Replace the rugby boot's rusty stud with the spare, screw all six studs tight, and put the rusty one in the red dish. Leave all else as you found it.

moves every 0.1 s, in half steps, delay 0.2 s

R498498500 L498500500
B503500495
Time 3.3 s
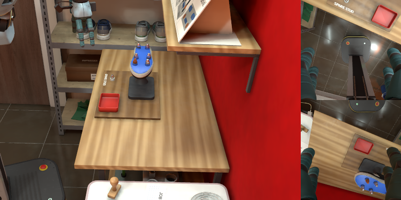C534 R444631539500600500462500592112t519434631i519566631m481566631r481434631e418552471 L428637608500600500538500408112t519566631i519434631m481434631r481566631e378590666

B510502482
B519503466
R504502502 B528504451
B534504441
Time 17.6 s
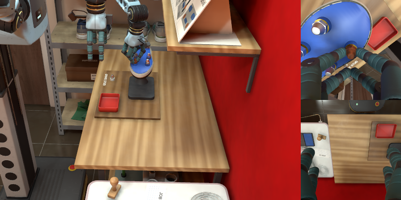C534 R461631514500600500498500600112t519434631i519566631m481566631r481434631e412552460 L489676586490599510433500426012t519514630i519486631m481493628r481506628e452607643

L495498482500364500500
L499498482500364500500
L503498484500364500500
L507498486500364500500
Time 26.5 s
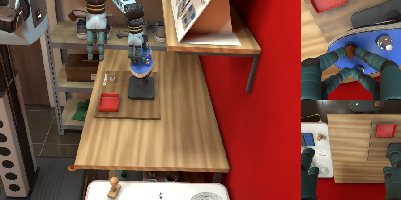C534 R461631514500600500498500600112t519434631i519566631m481566631r481434631e412552460 L496676582513599495530500595011t518513631i519485631m481493628r481506628e449613649

L496488498500526500500t500492497i500512495m500504498r500496498
L494478494500556500500t500497499i500504499m500501500r500499500
L490476490500594500500t500501500i500499500m500499500r500501500
L485480489500620500500t500503500i500497500m500497500r500503500
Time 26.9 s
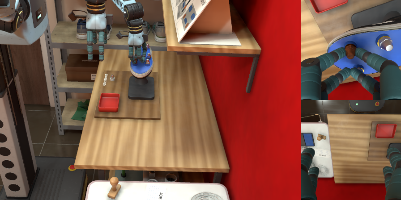C534 R461631514500600500498500600112t519434631i519566631m481566631r481434631e412552460 L496676582512599495533500594011t518513631i519485631m481493628r481506628e449613649

L481492489500636500500t500506500i500494500m500495500r500505500
L482498491498642500500t500505500i500496500m500494501r500508501
L480500495498644500500m500493502r500508502
L478500499500644500500t500502500m500493502r500507502
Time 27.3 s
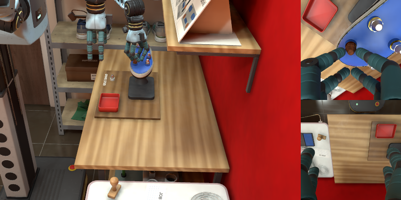C534 R461631514500600500498500600112t519434631i519566631m481566631r481434631e412552460 L494673580507599489583500556017t519516631i519483631m481490628r481509628e449611649

L478498503500646500500m500495502r500505502
L478498507500646500500m500496501r500504501
L481498511500644500500m500498501
L485498515500644500500
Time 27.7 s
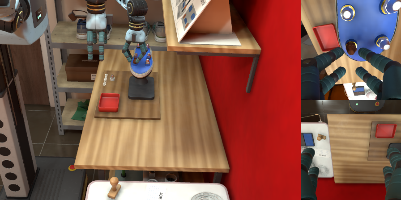C534 R461631514500600500498500600112t519434631i519566631m481566631r481434631e412552460 L491673579496599488596501473022t519519631i519481631m481483630r481517630e449611648

L489498519500644500500
L491500520500644500500
L495500520500644500500
L499498520500644500500
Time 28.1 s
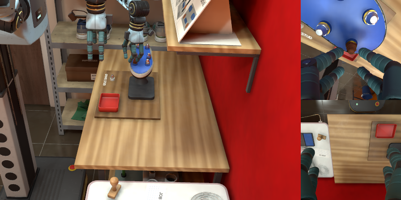C534 R461631514500600500498500600112t519434631i519566631m481566631r481434631e412552460 L488673581487599495541501409023t519520631i519481631m481481631r481519631e450610646

L505498520500644500500
L507498518500644500500
L511498515500644500500
L515500511500644500500e504480496
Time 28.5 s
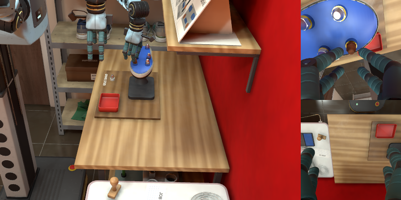C534 R461631514500600500498500600112t519434631i519566631m481566631r481434631e412552460 L488673585488599506458501409023t519520631i519481631m481481631r481519631e451609644

L516500509500644500500e502482500
L518498505500644500500
L518498499500646500500
L516500495500642500500
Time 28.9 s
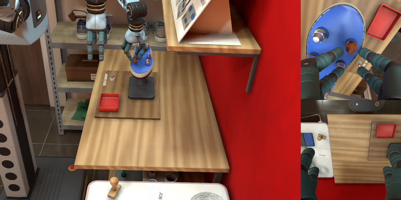C534 R461631514500600500498500600112t519434631i519566631m481566631r481434631e412552460 L491673587497599513404501474023t519520631i519481631m481481631r481519631e451606644

L514512493500624500500
L510522494500598500500
L504520498500560500500
L500510500
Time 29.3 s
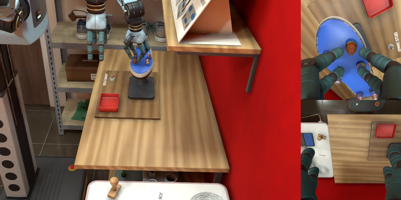C534 R461631514500600500498500600112t519434631i519566631m481566631r481434631e412552460 L494673586508599511416501554023t519520631i519481631m481481631r481519631e451604645

hold
L498500500500502498500
hold
hold
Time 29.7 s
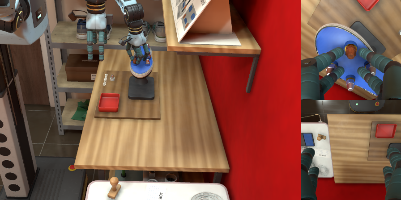C534 R461631514500600500498500600112t519434631i519566631m481566631r481434631e412552460 L495676586510599509433500574023t519520631i519481631m481481631r481519631e451605645

hold
Lt500495500i500505500m500505500r500496500
L500498502
L500498502500500502500t500495500i500505500m500505500r500496500
L498498502500496502500t500495500i500505500m500505500r500496500
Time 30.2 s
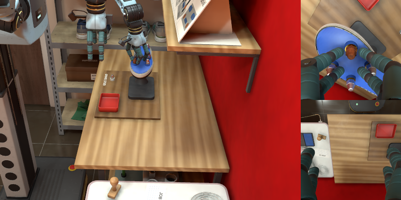C534 R461631514500600500498500600112t519434631i519566631m481566631r481434631e412552460 L495676586511599509433501574021t519519631i519482631m481482631r481519631e451605645

L496498504500476500500t500501500i500501500r500496500
L492498506500450500500t500498499i500503499m500502499r500499500
L488500507500416500500t500494497i500509496m500506497r500494497
L482500509500390500500t500490496i500514494m500511495r500490495
